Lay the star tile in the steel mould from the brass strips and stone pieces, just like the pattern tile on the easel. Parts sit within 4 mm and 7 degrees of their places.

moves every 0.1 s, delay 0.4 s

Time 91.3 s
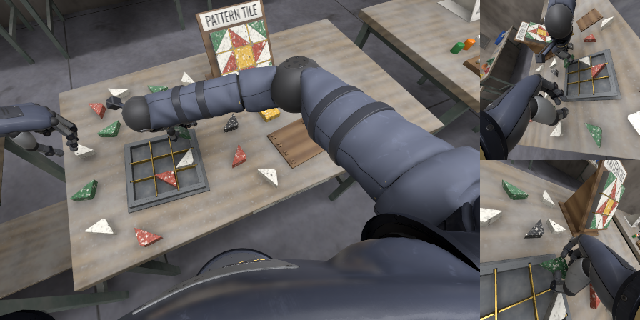C561 R456635349500600500542500591017t517524607i517569608m506545563r490542556l478542551e524572323 L403602313500600500429500430012t516466624i524440626m507440625r490460566l479461560e364550222

R500502499501501500500
R501505498501502501500i501489496r500501500
R501507499
R501507500
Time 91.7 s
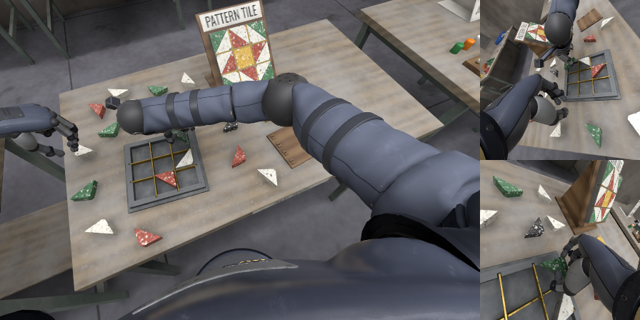C561 R455637348500600500546500589017t517524607i517569608m506545563r490542556l478542551e523573322 L403602313500600500429500430012t516466624i524440626m507440625r490460566l479461560e363550222

R500507500
R500508500
R501508501
R501508502t501509497i501491497
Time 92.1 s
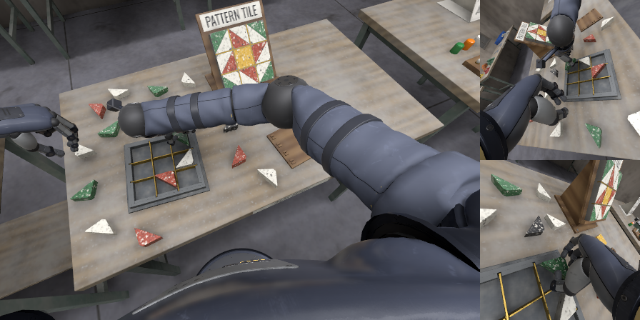C561 R455639348499600501548500588017t517524607i517569608m506545563r490543556l478542551e523575321 L403602313500600500429500430012t516466624i524440626m507440625r490460566l479461560e363550222

R501506502t500503499i500497499e501508497
R501503501t500499500i500501500e502506498
Rt501498500i500502500
Rt500496500i500504500
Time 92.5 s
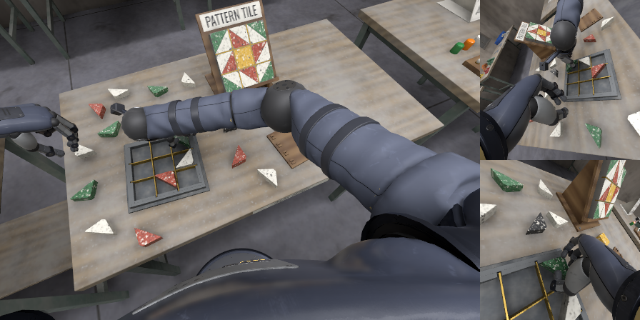C561 R455643349499600501548500588017t517524607i517569608m506545563r490543556l478542551e522577320 L403602313500600500429500430012t516466624i524440626m507440625r490460566l479461560e363550222

hold
Ri500503500m500500501r500499501l500500501
Rt500500499m500499505r500498503l500498504
R500493500500499500500i500500499m500498507r500499503l500499503
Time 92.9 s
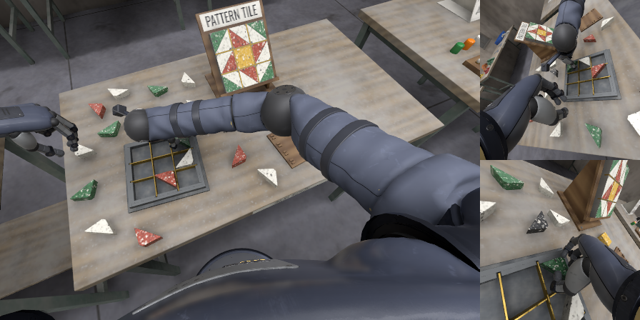C561 R455644349499600501547500588020t517523607i517570608m506545563r490543556l478542551e523578320 L403602313500600500429500430012t516466624i524440626m507440625r490460566l479461560e363550222

R501486502500498500500i500500499m500499507r500499506l501498505
R502479511500496500500m500500506r500499505l501500503
R504476521500494500500r500500504l500500503
R506478534499493500500t500499500r500500502l500500502
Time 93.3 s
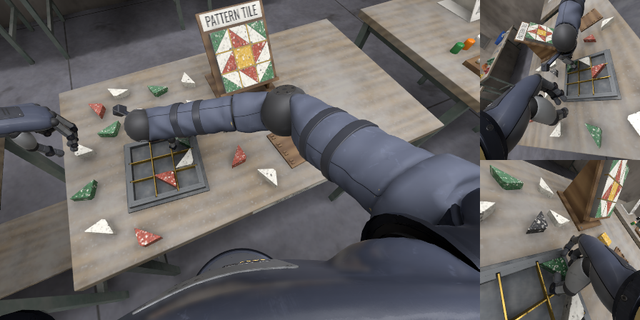C561 R455643349499600501547500588023t517520606i517574608m506544566r490542558l478541553e523577320 L403602313500600500429500430012t516466624i524440626m507440625r490460566l479461560e363550222

R508485544499492500500m500500501r500500502e509483510
R508495548500492500500e504487507
R508505547501493500500l501500501
R507514540500493500500
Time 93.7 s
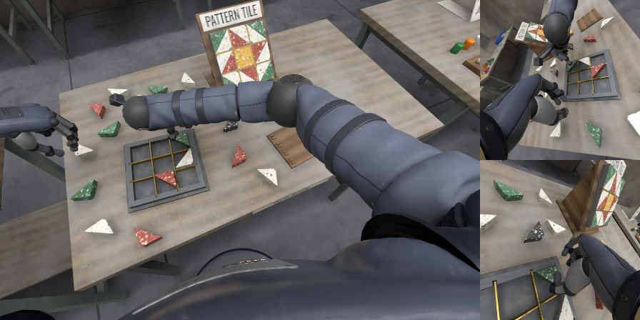C561 R457634356499600501541500591023t517520606i517574608m506543573r490541564l478540557e527572324 L403602313500600500429500430012t516466624i524440626m507440625r490460566l479461560e363550222

R505519531500493500500r500499501
R503519519501492500500l500499501
R501516509501493500500
R501510503
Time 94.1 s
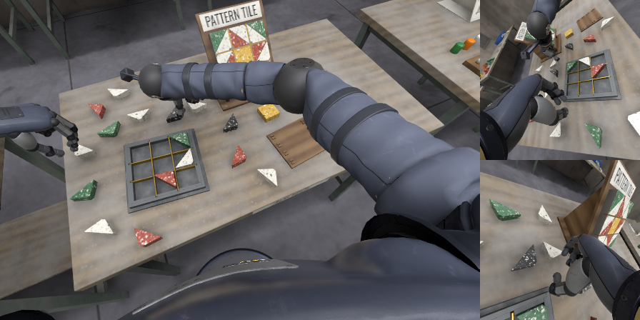C561 R459633374500600500532500595024t517519606i517574608m506543574r490541565l478540559e528569326 L403602313500600500429500430012t516466624i524440626m507440625r490460566l479461560e363550222

hold
R500500499500499500500
hold
R500500500
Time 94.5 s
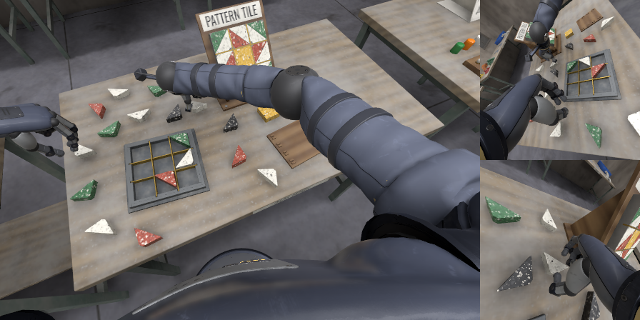C561 R461640383500600500521500598024t517519606i517574608m506543574r490540566l478539560e527572324 L403602313500600500429500430012t516466624i524440626m507440625r490460566l479461560e363550222

R500501500
R500505500
R500509500t500502500i500498500
R500510499i500497499r500501499l501500499
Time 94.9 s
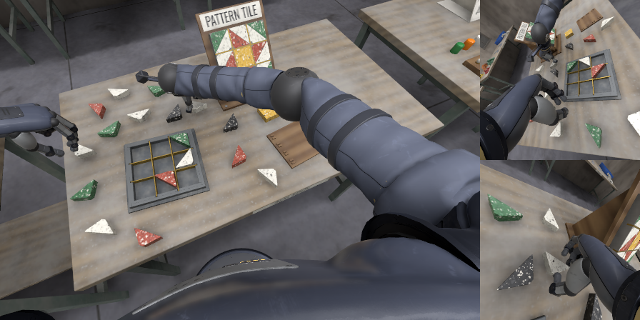C561 R461641383500600500520500598024t517519606i517574608m506543574r490540566l478539560e527572324 L403602313500600500429500430012t516466624i524440626m507440625r490460566l479461560e363550222

R499510499i500499500r500501500l501500500
Rt500502500i500497499r500500499l500500499
Rt500501501i500501501r500500501l500501500
R501500500
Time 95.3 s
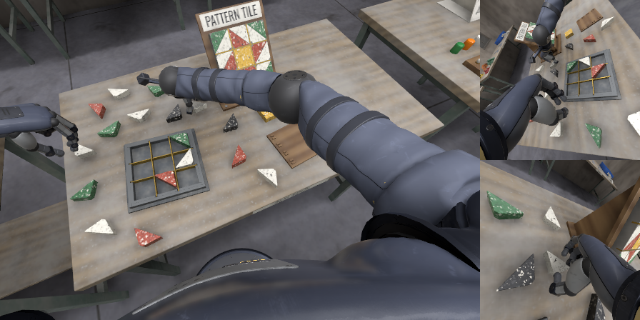C561 R461644384500600500520500598022t517520606i517573608m506543574r490540566l478539560e526573323 L403602313500600500429500430012t516466624i524440626m507440625r490460566l479461560e363550222

Rt501504500i501496501
Rt501505500
Ri500495500r500500499l500499500
Rt500501499i500498498
Rt500506498i501494497m500500498r500500497l500500498
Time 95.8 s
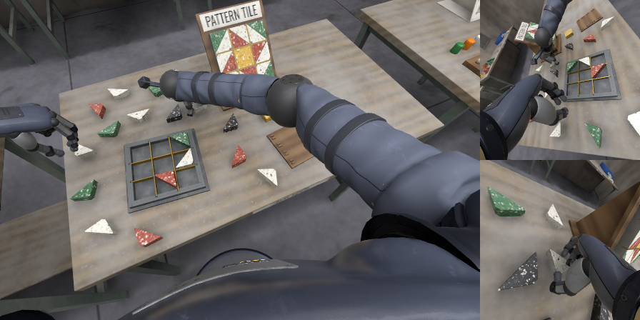C561 R461646383500600500520500598019t517523607i517571608m506543574r490540567l479540559e525574322 L403602313500600500429500430012t516466624i524440626m507440625r490460566l479461560e363550222

Rt501510496i502490495m500500497r500500497l501500497
Ri501491497m500500497r500500497
Rt501511496i502489496m500500497r500500497l501501497
Rt501512496m500500497r500500497
Rm500500497r500500497l500500498
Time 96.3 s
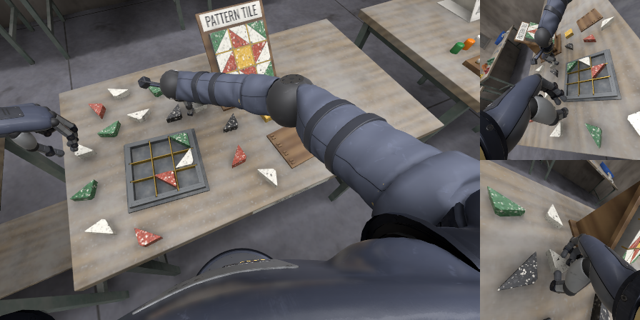C561 R461646383500600500520500598017t517524607i517569608m506543573r490540565l478539558e525574322 L403602313500600500429500430012t516466624i524440626m507440625r490460566l479461560e363550222

Rm500500497r500500497l500500498
R500498500
R500495500500498500500m500500497r500501497l500501498
R499489499500493500500
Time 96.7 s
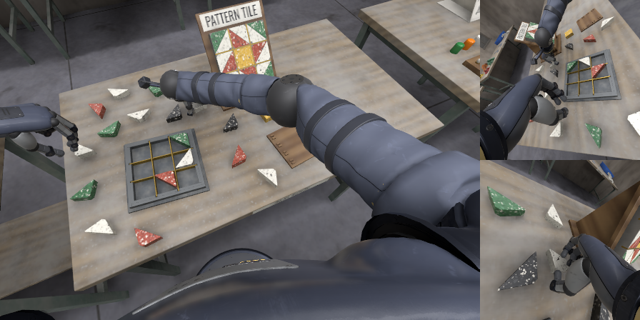C561 R461646383500600500520500598017t517524607i518569608m506543569r490540561l479540555e525574322 L403602313500600500429500430012t516466624i524440626m507440625r490460566l479461560e363550222

R497484495500487500500e518489510
R493480489500483500500m500501498r500501499l500501499
R488478481500482500500
R483478474500481501500
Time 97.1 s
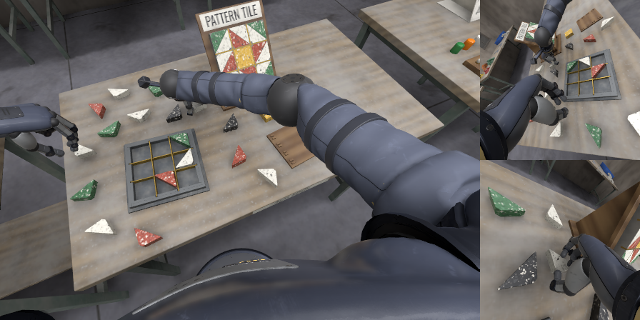C561 R461645383500600500517500599017t517524607i518569608m506543565r490541558l479540552e527573324 L403602313500600500429500430012t516466624i524440626m507440625r490460566l479461560e364550222

R480481469500481500500i501488495m500501499r499501499
R478486467500481500500
R476490465499481500500e499492502
R476494464499481500500
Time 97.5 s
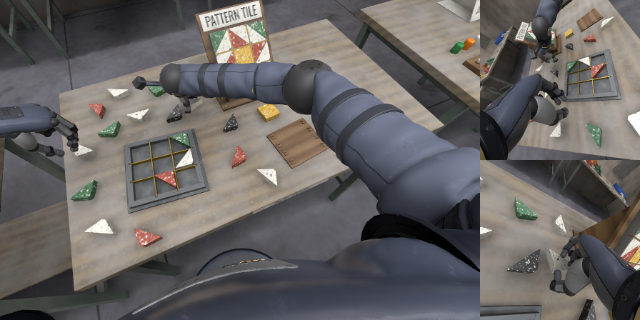C561 R458637378500600500496500600017t517524607i518569608m506544563r490542557l478541551e533570327 L403602313500600500429500430012t516466624i524440626m507440625r490460566l479461560e363550222

R476497464500481500500
R477501463500481500500
R477502464499481501500
R477504465499481500500
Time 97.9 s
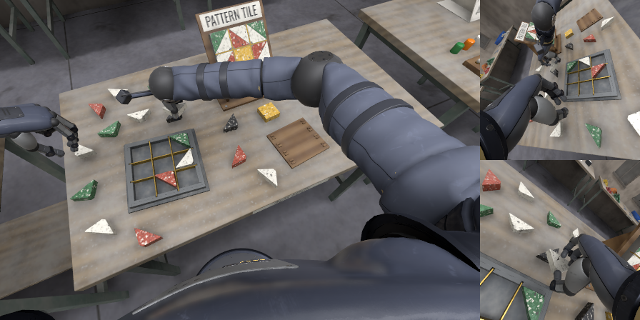C561 R448631364500600500467500594018t517524607i517569608m506545562r490542556l478542551e535566329 L403602313500600500429500430012t516466624i524440626m507440625r490460566l479461560e363550222

R478506467500481500500e488501496
R482508472500481500500e491501497
R486510478500481501500e494501498
R491510486500482501500e497504498
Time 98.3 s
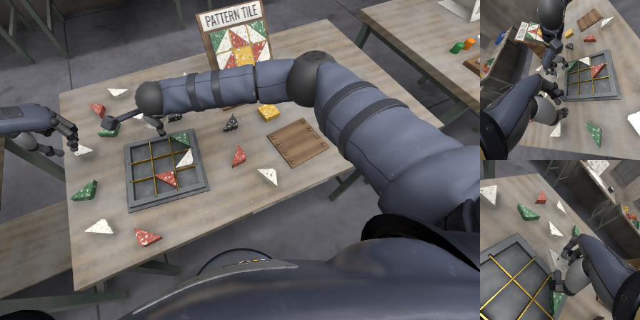C561 R437631346500600500438500579018t517524607i517569608m506545562r490542556l478542551e531567327 L403602313500600500429500430012t516466624i524440626m507440625r490460566l479461560e363550222

R495507493500485500500e500502499
R498504497499490500500e501500500
R500502499499495501500
hold
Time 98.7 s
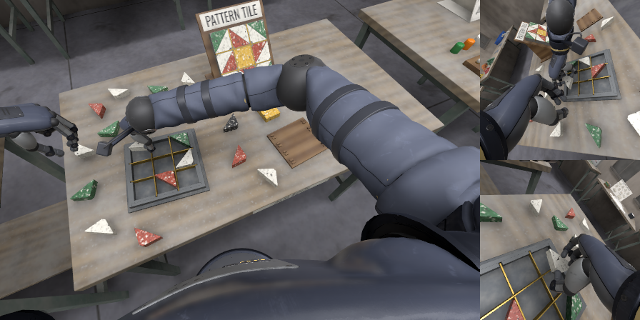C561 R430634336500600500420500560018t517524607i517569608m506545562r490542556l478542551e528567326 L403602313500600500429500430012t516466624i524440626m507440625r490460566l479461560e364550222

R500500499500500500500
hold
hold
R499502500499499501500
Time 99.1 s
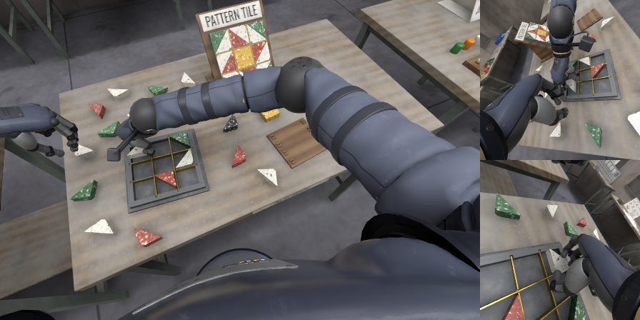C561 R428637333500600500411500546018t517524607i517569608m506545562r490542556l478542551e529568326 L403602313500600500429500430012t516466624i524440626m507440625r490460566l479461560e363550222

R498504500498497501500
R498506500498498501500
R499507500e500509497
R500507500e501512496
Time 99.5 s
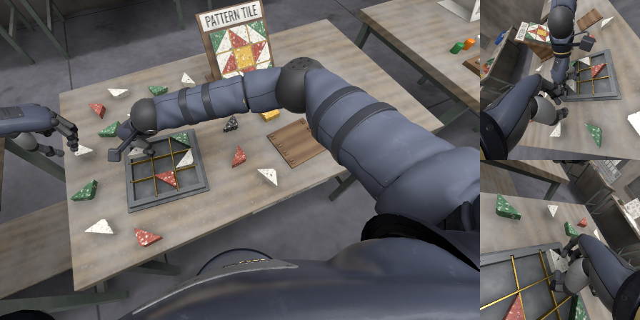C561 R428637333500600500411500546018t517524607i517569608m506545562r490542556l478542551e528569326 L403602313500600500429500430012t516466624i524440626m507440625r490460566l479461560e363550222

R501507500e501512496
R502508500t499512495r500501500
R503508499t500509497i502491497
R502506499t500503499i501497499r500500499
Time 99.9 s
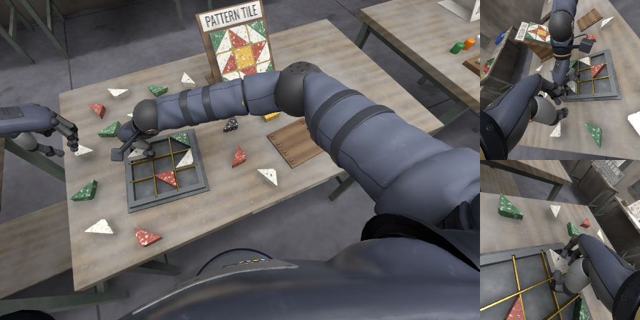C561 R427639333499600497410500544018t517524607i517569608m506545562r490542556l478542551e528571325 L403602313500600500429500430012t516466624i524440626m507440625r490460566l479461560e363550222

Rt501499500i500501500r500499500
R500501500t500497500i499502500
Rt500496501i499504500
Rt500497500i499504500m500500501
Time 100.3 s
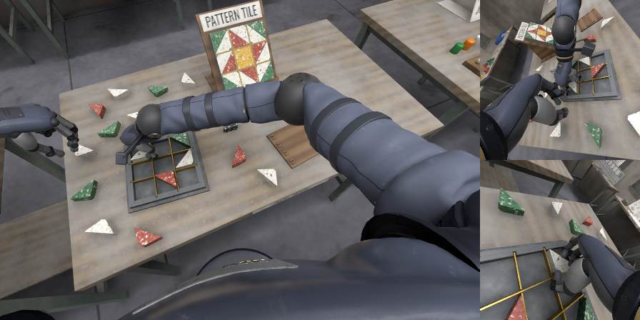C561 R428643333499600497410500544018t517524607i517569608m506545562r490543556l478542551e529575324 L403602313500600500429500430012t516466624i524440626m507440625r490460566l479461560e363550222

Rm500499505r500498503l500500503
R500499499500499500500i500501499m500499506r500499506l500499503
R500493500t499500499i500500499m500500506r500499505l501498506
R503486501500497500500t499497500i500503500m500500506l501499503
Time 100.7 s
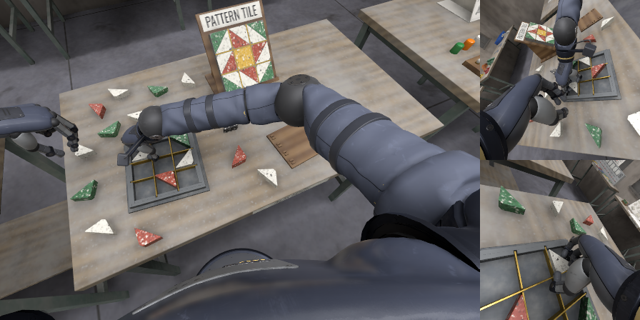C561 R428644333499600498410500544022t517521607i517572608m506545562r490542556l478542551e529575324 L403602313500600500429500430012t516466624i524440626m507440625r490460566l479461560e363550222

R512480505500494500500t498490507i498512510m500499505r500500502l500500503
R522476510500491500500t498488511i499509510m500499504r500500502l500500502
R533477515500489500500i500506507r500500502
R542481519500488499500i500503503r500500502
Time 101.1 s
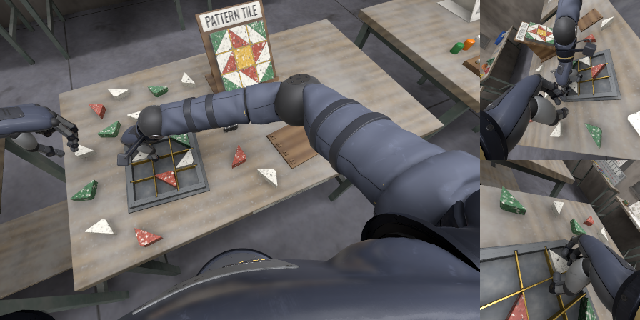C561 R428643333499600498410500543023t517520607i516573608m506544568r490540561l478540555e529575324 L403602313500600500429500430012t516466624i524440626m507440625r490460566l479461560e363550222

R546486521500488499500t500499502r500500502l500499501e543483510
R547490522500488500500r500500502
R549494522500488500500
R549496522500488500500
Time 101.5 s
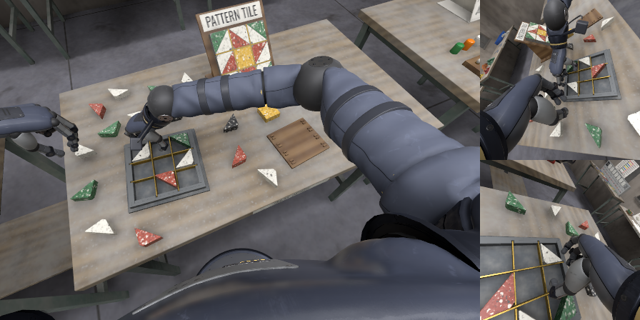C561 R437633337499600498405500532040t515509616i515584618m506543574r490540564l478540558e539569329 L403602313500600500429500430012t516466624i524440626m507440625r490460566l479461560e364550222

R549497522500488500500l501500500
R549498523500489500500
R548500523500489499500
R548501522500488499500e525501493
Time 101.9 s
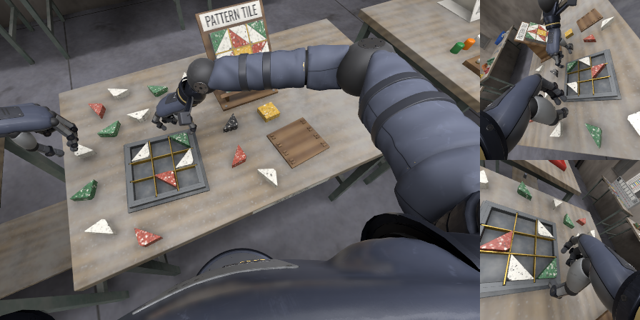C561 R460628348500600499401500512042t515508618i515586619m506543574r490540566l478539559e563563331 L403602313500600500429500430012t516466624i524440626m507440625r490460566l479461560e363550222

R548502522500488500500e522501493
R548503522500488500500e519503493
R549505522500488499500e514504494
R548506522500488499500e510503495
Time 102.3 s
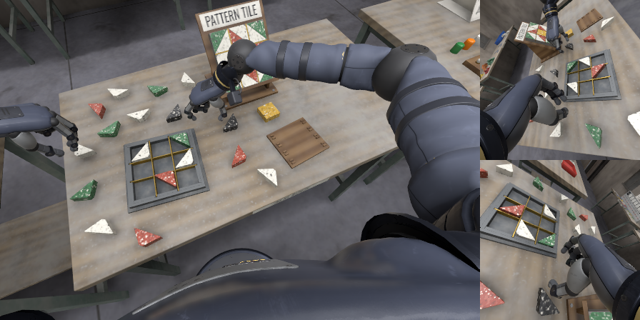C561 R481627358500600499400500495042t515508618i515586619m506543574r490540566l479539559e577565328 L403602313500600500429500430012t516466624i524440626m507440625r490460566l479461560e363550222

R547508522500488500500e506503496
R546511521501488500500e501503499
R539515518501488500500
R531517514500489499500
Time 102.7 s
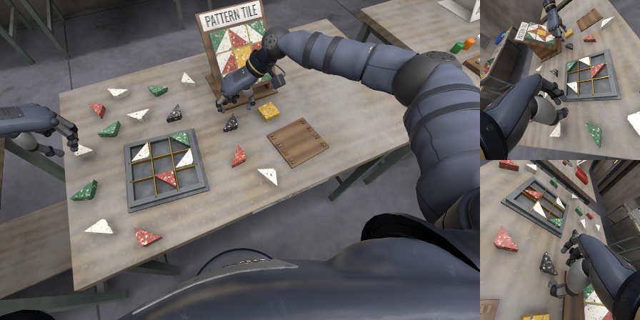C561 R503629368500600499403500477042t515508618i515586619m506543574r490540566l479539559e583566326 L403602313500600500429500430012t516466624i524440626m507440625r490460566l479461560e363550222

R520516509500489499500
R510513505501490500500
R504508502500494500500
R501502500500498499500
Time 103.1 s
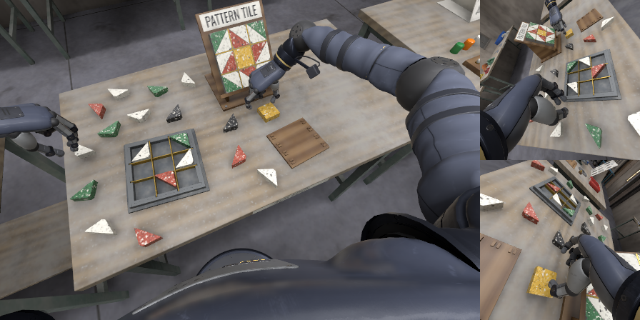C561 R519634376499600500408499462042t515508618i515586619m506543574r490540566l479539559e583568325 L403602313500600500429500430012t516466624i524440626m507440625r490460566l479461560e363550222

hold
hold
R500506500
R499512499
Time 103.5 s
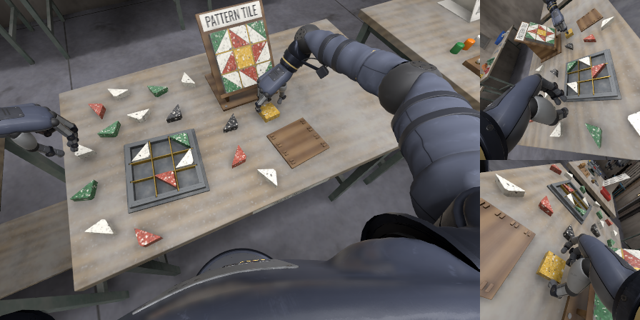C561 R526639378499600500414499450042t515508618i515586619m506543574r490540566l479539559e577570327 L403602313500600500429500430012t516466624i524440626m507440625r490460566l479461560e363550222

R499513499
R499511500t500501498i500498498
R500508500t500504500i500496500r500500499
R500505499t500501498i500499498r500501500
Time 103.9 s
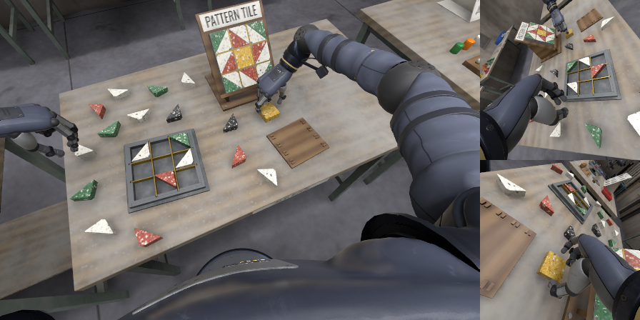C561 R525640378500600500414500450042t515508618i515586619m506543574r490540566l479539559e577571327 L403602313500600500429500430012t516466624i524440626m507440625r490460566l479461560e363550222

R500502500r500500501
R500501500i500501499r500500501
hold
Rt500502497i500496494
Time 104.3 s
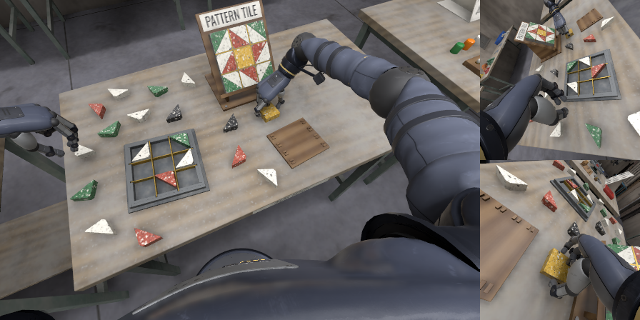C561 R525645378500600500414500450039t515509617i515584618m506543574r490540566l479539559e575573326 L403602313500600500429500430012t516466624i524440626m507440625r490460566l479461560e363550222

Rt500504493i500495493
Rt501504493i501496493
Rt501502497i500499500
Rt500504503i501494501m500500499r500500498l500500499
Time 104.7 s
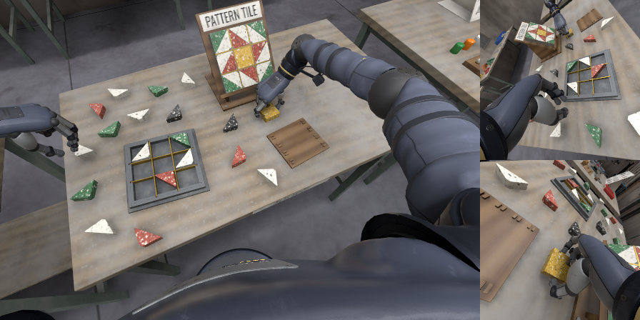C561 R525646378500600500414500450039t515510616i515584617m506543574r490540567l479539559e574573326 L403602313500600500429500430012t516466624i524440626m507440625r490460566l479461560e363550222

Rt499509503i501489500m500500497r500500497l500500498
Rt500514501i502485497r500500497l501500497
Rt501514499m500500497r500500497
Rt501514497i502487496m500500497r500500497l501501497
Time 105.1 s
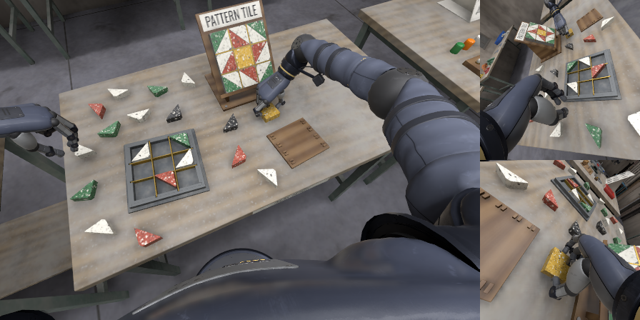C561 R525646378500600500414500450034t516513611i515581612m506543574r490540566l479539559e574574326 L403602313500600500429500430012t516466624i524440626m507440625r490460566l479461560e363550222

Rm500500497r500500497
Rm500500497r500500497l500500498
R500499500m500500497r500500497l500500498
R500494499
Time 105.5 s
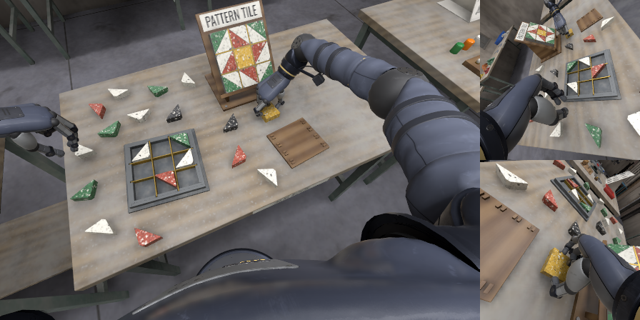C561 R525646378500600500414500450033t515513613i515579612m506543570r490540563l479539556e574573326 L403602313500600500429500430012t516466624i524440626m507440625r490460566l479461560e363550222

R498488498m500500497r500501498l500501498
R491480494500502500500
R482474489500503500500e516487499
R471472482500503501500m500501498r499501499l500501499e514486500
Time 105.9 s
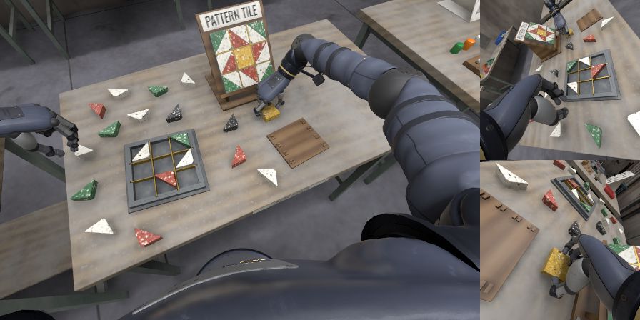C561 R525645378500600500414500450032t515514612i515579612m506543566r490540559l479540553e575573326 L403602313500600500429500430012t516466624i524440626m507440625r490460566l479461560e363550222

R464475476500503500500
R459481474500503500500
R457487473m500501500r500501499
R455491472500502501500e491498504
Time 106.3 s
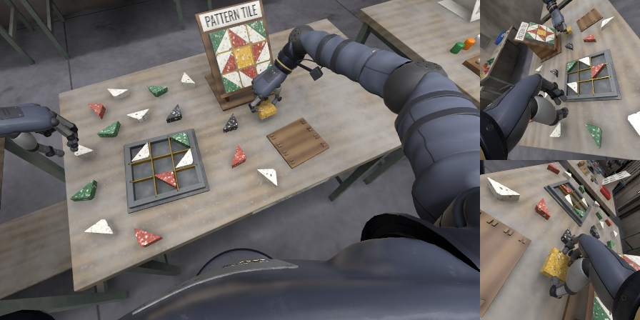C561 R519636375500600500412500452033t515514612i515579612m506543564r490541558l479541552e579570326 L403602313500600500429500430012t516466624i524440626m507440625r490460566l479461560e363550222

R455495471500503501500e488497505
R455497471500503500500
R455498471499503500500
R455499471500503501500
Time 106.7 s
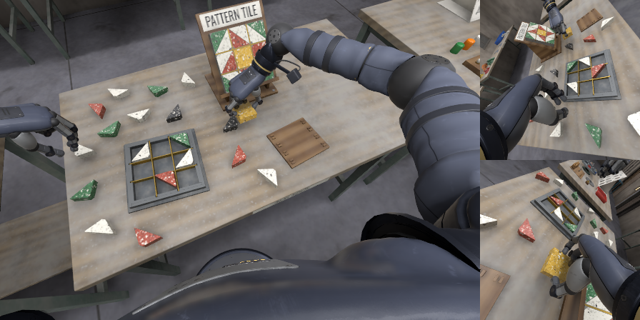C561 R501629363500600500410500455033t515514612i515579612m506545563r490542556l478542551e581567326 L403602313500600500429500430012t516466624i524440626m507440625r490460566l479461560e363550222

R455501471500503501500e475501505
R456502471500503500500e471499505
R456503472500503500500e470501503
R455504471500503501500e467502502
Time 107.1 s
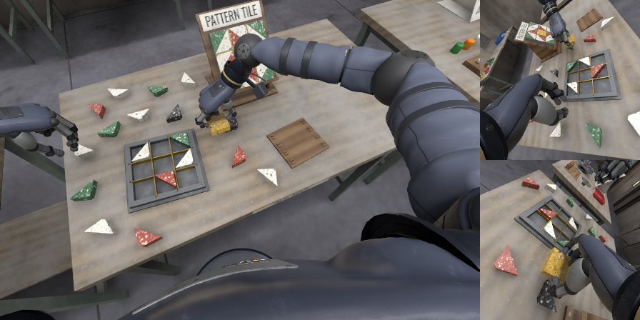C561 R481628350500600500408500460033t515514612i515579612m506545563r490542556l478542551e573567329 L403602313500600500429500430012t516466624i524440626m507440625r490460566l479461560e363550222

R456506472500503501500
R461507475500503500500
R467509479500503500500
R477510485501503501500
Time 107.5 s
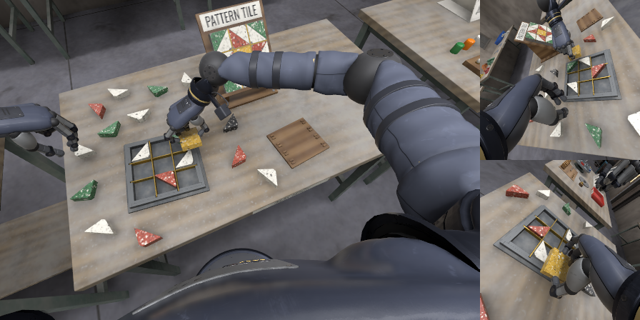C561 R459630335500600500406500465033t515514612i515579612m506545563r490542556l478542551e557568331 L403602313500600500429500430012t516466624i524440626m507440625r490460566l479461560e363550222

R487510491501502501500
R495506496
hold
hold
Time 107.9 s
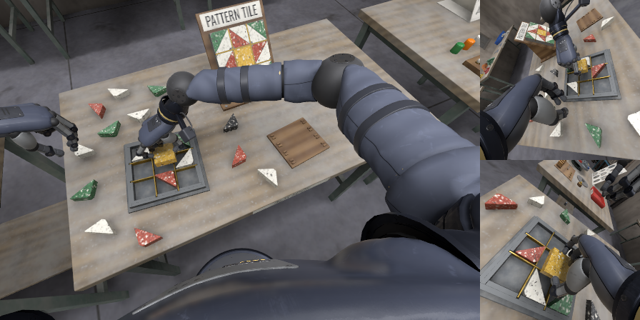C561 R446633327501600500405500468033t515514612i515579612m506545563r490542556l478542551e546569330 L403602313500600500429500430012t516466624i524440626m507440625r490460566l479461560e364550222

hold
R500501500496501502500
R500504500492501504500
R501509501494500503500
R501511500
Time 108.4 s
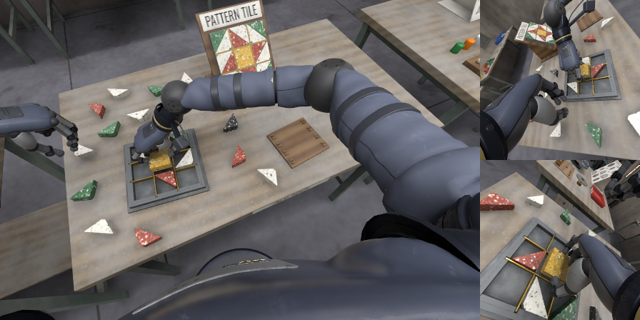C561 R443636325500600500405500469033t515514612i515579612m506545563r490542556l478542551e543571329 L403602313500600500429500430012t516466624i524440626m507440625r490460566l479461560e363550222

R501507501499500500500
R501503502500500499500
R501502502503500498500e497493502
R500504500506500497500t500510498i501490497
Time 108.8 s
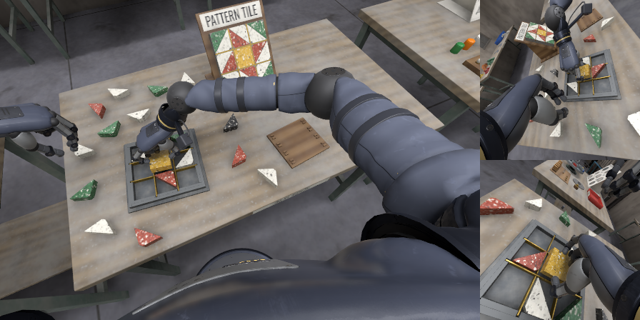C561 R443638325496600493405494470033t515514612i515579612m506545563r490542556l478542551e544575327 L403602313500600500429500430012t516466624i524440626m507440625r490460566l479461560e363550222

R499505498507500497500t500503499i500496499
R499506497505500497500t500499501i500500501
R500503499503500499500t500499503i500502504
Rt500498505i500503506
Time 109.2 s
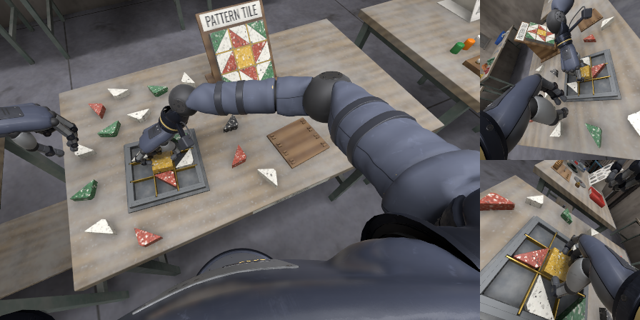C561 R444641326498600495405497470033t515514612i515579612m506545563r490542556l478542551e542575327 L403602313500600500429500430012t516466624i524440626m507440625r490460566l479461560e363550222

Rt500499504
hold
Rt500499501i500501501m500499505r500500503l500500503
Rm500499506r500499504l500499503
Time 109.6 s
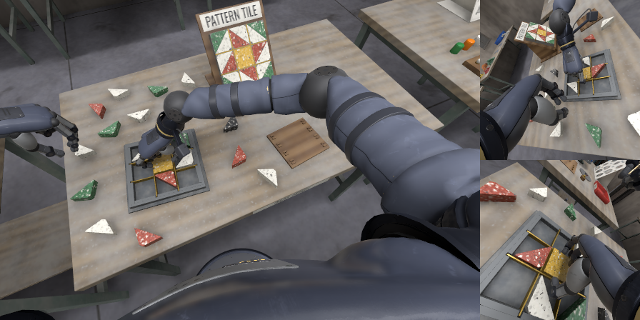C561 R443643325501600501405502470036t515512614i515581613m506545563r490542556l478542551e541574327 L403602313500600500429500430012t516466624i524440626m507440625r490460566l479461560e364550222

Rt500499500i500501500m500499505 Lt499501501i499498501m500501500
Rm500500503l500500502 Lt499511502i499487502m499508494
Rt500499499m500500503r500500502l500500502 Lt499527502i497471502m498518476
Rm500500504r500500503 Lt500538499i495463498m499517459
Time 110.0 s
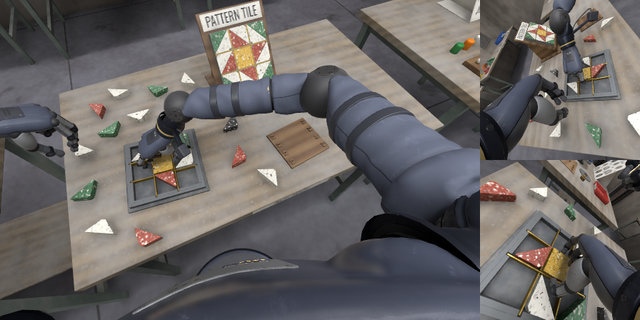C561 R443643325501600502405502470039t515510618i515584618m506544567r490542559l478541553e541574327 L403602313500600500429500430012t516466624i524440626m507440625r490460566l479461560e363550222

Ri500501500r500501503l500500502 Lt500534497i495469496m500506461
Rm500500502r500500502 Li494483496m501500478
Rm500500501r500500502l500500502
Rm500500501 Lm501499496
